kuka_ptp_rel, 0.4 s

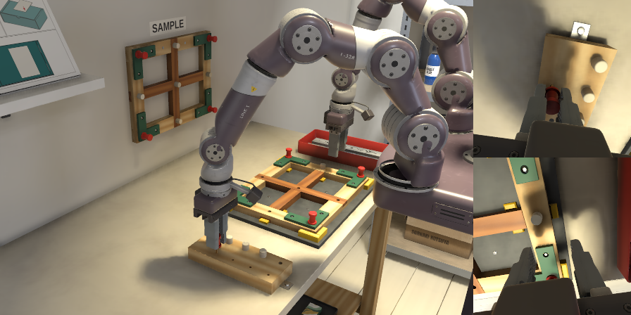R joints -8 18 26 121 0 15 7, 347 -150 87, 0 0 -100, 0 -100 0, 46. L joints 35 28 36 87 0 29 -35, 385 412 53, 0 0 -100, 0 -100 0, 18. Torso joints 708. Base. Camera -147 1135 647, 51 -76 -40, -83 -56 2

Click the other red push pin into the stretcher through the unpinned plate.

R: PTP_REL {A1 0.01, A2 0.09, A3 -0.03, A4 -0.11, A5 0.00, A6 0.08, A7 0.00}
L: PTP_REL {A1 -3.87, A2 -5.06, A3 -2.06, A4 2.42, A5 -0.03, A6 4.71, A7 3.91}
L: GRIP(0.0)
